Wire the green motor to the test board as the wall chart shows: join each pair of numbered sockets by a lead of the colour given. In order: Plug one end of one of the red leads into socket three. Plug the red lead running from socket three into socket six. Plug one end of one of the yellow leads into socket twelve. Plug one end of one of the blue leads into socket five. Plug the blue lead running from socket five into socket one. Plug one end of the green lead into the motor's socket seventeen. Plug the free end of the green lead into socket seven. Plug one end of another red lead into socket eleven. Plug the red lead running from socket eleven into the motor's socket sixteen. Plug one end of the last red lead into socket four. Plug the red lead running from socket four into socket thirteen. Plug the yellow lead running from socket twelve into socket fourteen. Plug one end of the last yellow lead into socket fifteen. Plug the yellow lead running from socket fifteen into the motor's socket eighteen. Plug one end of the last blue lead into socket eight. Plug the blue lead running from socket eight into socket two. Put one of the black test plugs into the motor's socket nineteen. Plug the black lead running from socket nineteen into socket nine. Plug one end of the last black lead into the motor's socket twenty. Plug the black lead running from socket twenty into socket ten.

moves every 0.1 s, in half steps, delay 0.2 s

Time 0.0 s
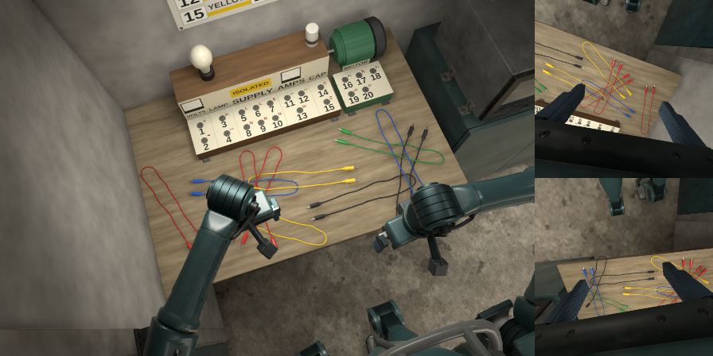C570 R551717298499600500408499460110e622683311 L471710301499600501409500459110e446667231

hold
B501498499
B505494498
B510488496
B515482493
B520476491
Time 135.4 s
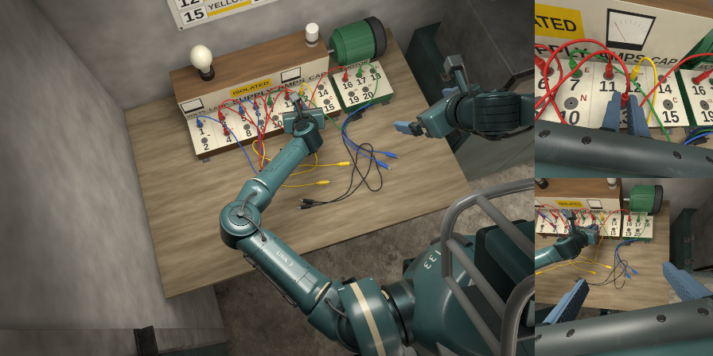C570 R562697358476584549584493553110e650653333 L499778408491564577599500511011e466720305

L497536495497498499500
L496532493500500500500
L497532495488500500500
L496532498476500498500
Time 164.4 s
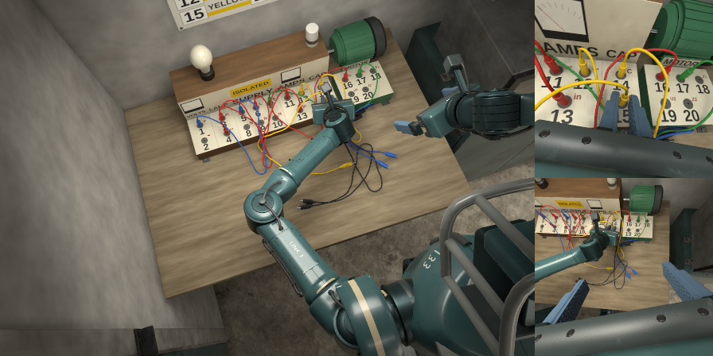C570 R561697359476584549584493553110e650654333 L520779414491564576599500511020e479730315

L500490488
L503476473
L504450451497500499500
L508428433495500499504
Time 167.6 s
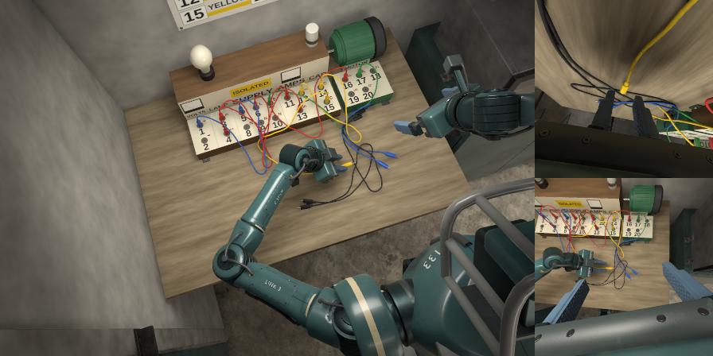C570 R561698359476584549584493553110e650653333 L529788365561576521468500595028e461745287

L506524503
L503514501500502500500
L502506499
hold
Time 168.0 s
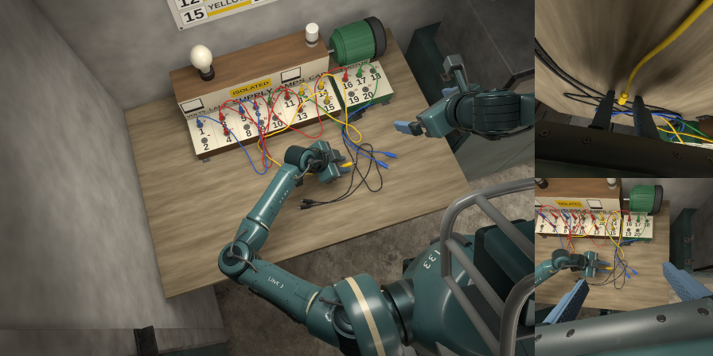C570 R561698359476584549584493553110e650653333 L532794366561577520469500595028e463747289

hold
L500504500500500500472
hold
hold
hold
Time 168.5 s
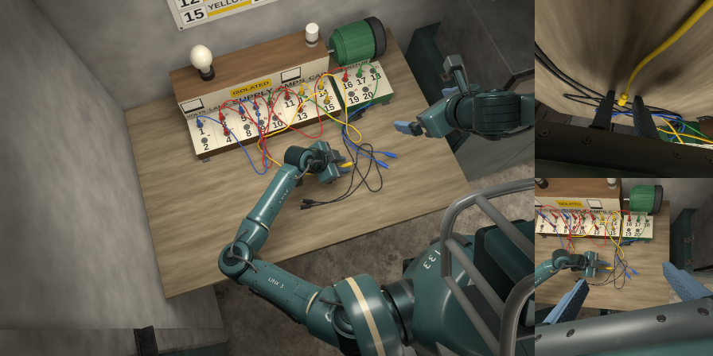C570 R561698359476584549584493553110e650653333 L532794367561577520469499595023e463748289

hold
hold
hold
hold
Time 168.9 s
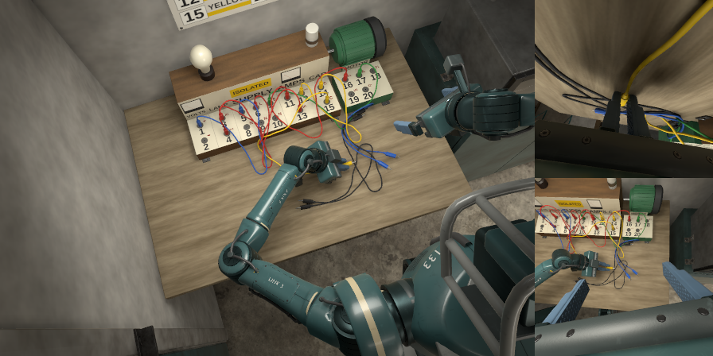C570 R561698359476584549584493553110e650653333 L532794367561576520469499595011e463748289

L497488499
L493468504501502502500
L485440511512506505500
L482424513524514509500e482460501
L483428522540528521500
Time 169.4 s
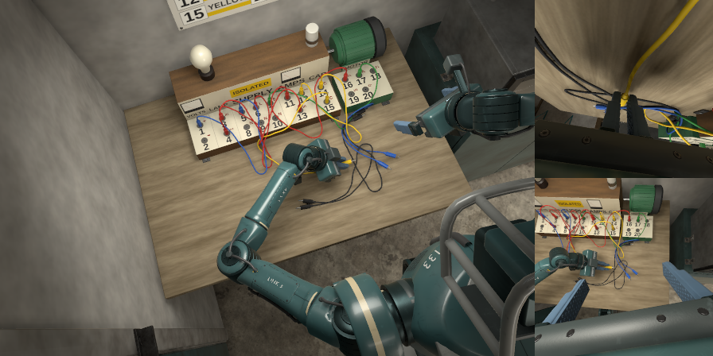C570 R561698359476584549584493553110e650654333 L531792367561577520470499595011e463747289

L488444530552538530500
L499458538558542536500
L506464543560544539500
L514470545557544543500
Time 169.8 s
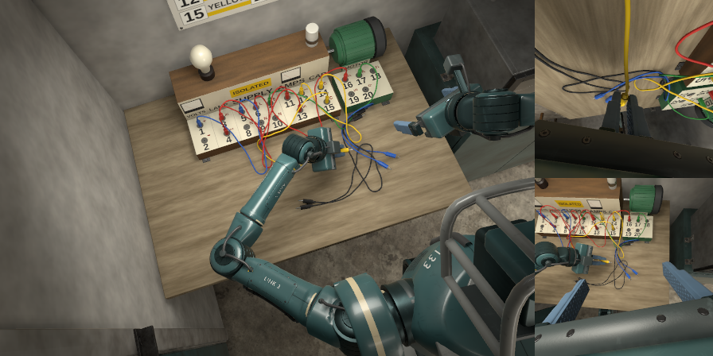C570 R561698359476584549584493553110e650653333 L528777372553579532494466594011e460739290

L519476545555542547500
L523478544551542549500
L525478543548542551500
L529482541544542556500
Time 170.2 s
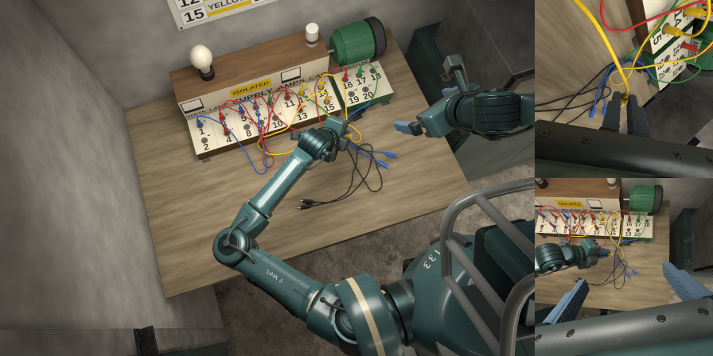C570 R561698359476584549584493553110e650653333 L531770381540578549538437568011e462736295

L532484539543540558500
L534486536540540560500e530472543
L536488535537540564500e537468548
L536490535534538566500e541470548
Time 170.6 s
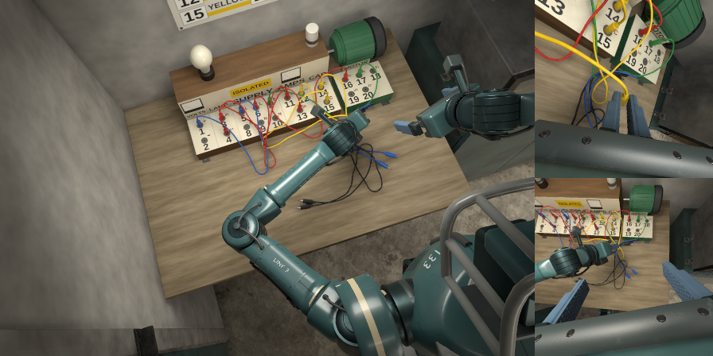C570 R561698359476584549584493553110e650653333 L537767390526574563579446531011e467733303

L539492535529534562500e548474546
L537494541521526552500
L534496543514520540500
L526498536509510523500
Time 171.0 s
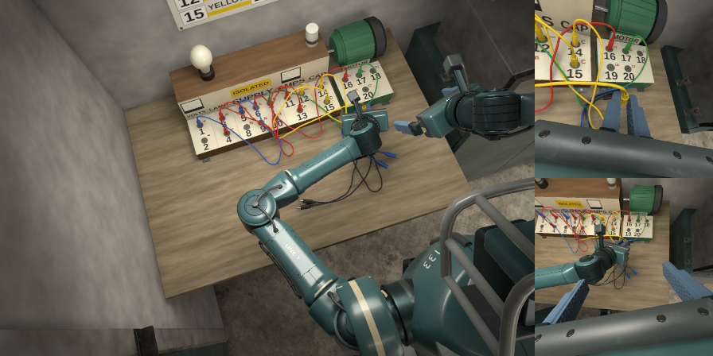C570 R561697359476584549584493553110e650654333 L545764398511567574599486499011e476726313

L516498528
L508500514
hold
hold
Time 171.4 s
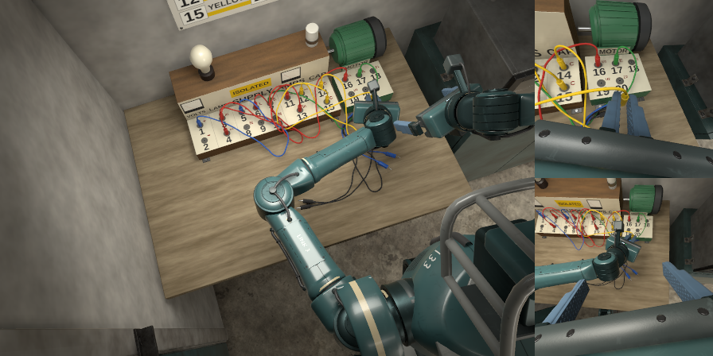C570 R561698359476584549584493553110e650653333 L549764405506564577600500492011e485724320

hold
L502498515
R500500500500500500460 L504498535
R500500500500500500460 L509494564500502500500
R500500500500500500460 L514494589
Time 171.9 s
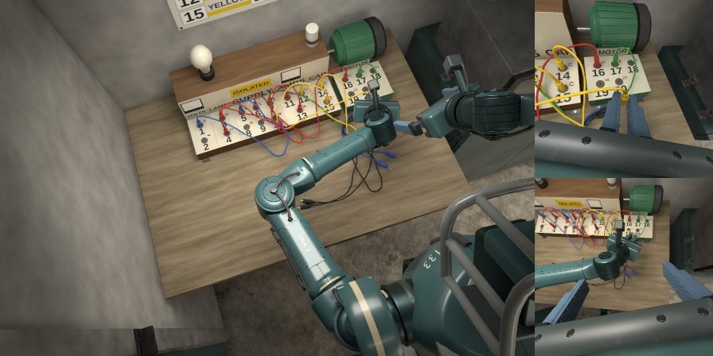C570 R561698359476584549584493553110e650653333 L550764406506564577600500492011e486724320

R500500500500500500460 L515498602
R501500502500500500460 L516504604
R500500500500500500460 L514518591
R500500500500500500460 L513538571
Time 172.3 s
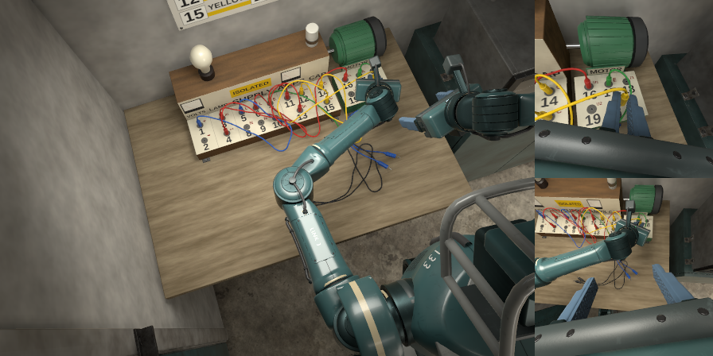C570 R561698359476584549584493553078e650653333 L552763423506565576600500491011e498724326

R500500500500500500460 L507544544
R500500500500500500460 L505538520
R500500500500500500460 L501524506
R500500500500500500467 L501514502
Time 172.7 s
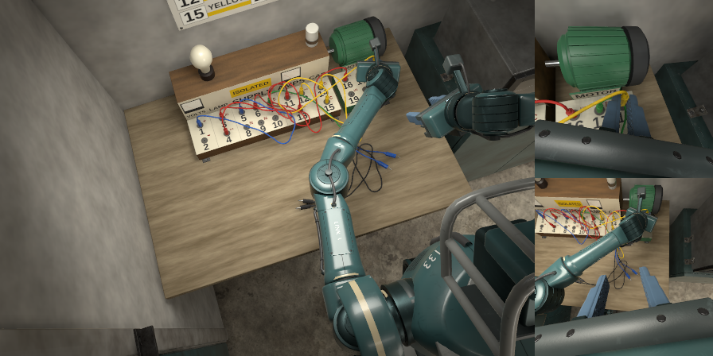C570 R561698359476584549584493553046e650653333 L554769437506565576600500491011e516727330

hold
hold
hold
hold
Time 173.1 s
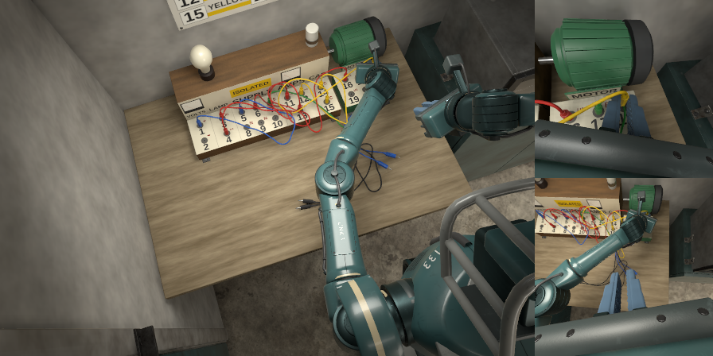C570 R561698359476584549584493553006e650653333 L554773439506564576600500491011e518728330

L513500506
L525502511
L527510510
L516520507
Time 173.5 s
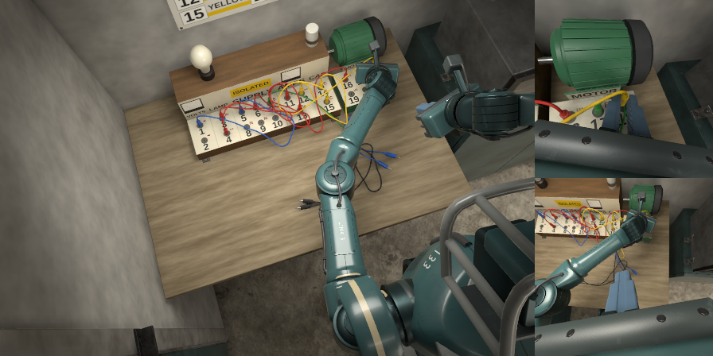C570 R561697359476584549584493553000e650653333 L555773439506564576600500491011e520728330

L506520503
L503516501
hold
hold
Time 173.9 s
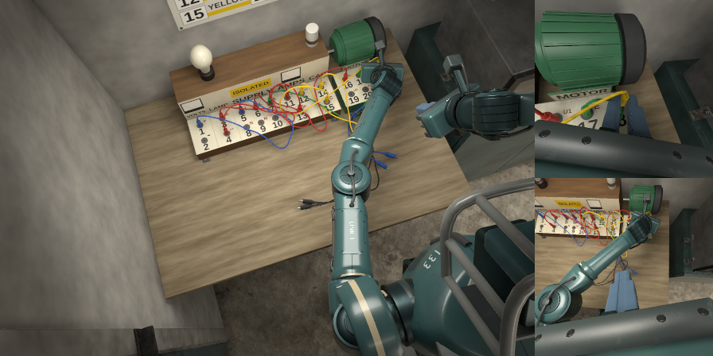C570 R561697359476584549584493553000e650653333 L558776441506565576600500491011e528729330

hold
L501504502
L500500500
L491500496
